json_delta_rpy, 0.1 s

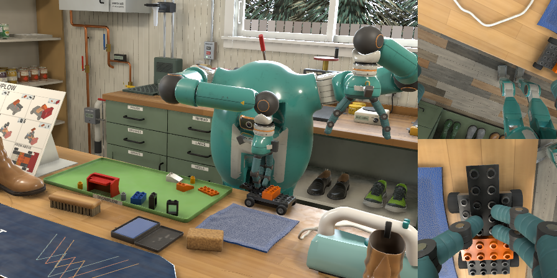R 438 23 66, 0 -1 -100, -94 34 0, 8, tips 0 -13 146, 12 12 147, -12 12 147. L 493 272 254, 0 1 -100, 0 -100 -1, 126, tips 0 75 145, 12 -74 147, -12 -74 147. Base. Camera 1728 71 541, -95 -15 -26, -17 99 4

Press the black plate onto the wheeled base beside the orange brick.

{"right": {"grip": 0.00}}
